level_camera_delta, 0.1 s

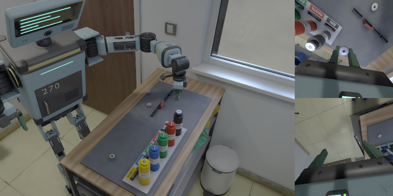R -505 667 577, 7 100 -6, 59 1 81, 110. L 163 829 1012, 0 100 0, 14 0 99, 27. Base. Camera 1025, 0 64 77, 100 0 0

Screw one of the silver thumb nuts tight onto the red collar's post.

R500500500 L489485450499510500494
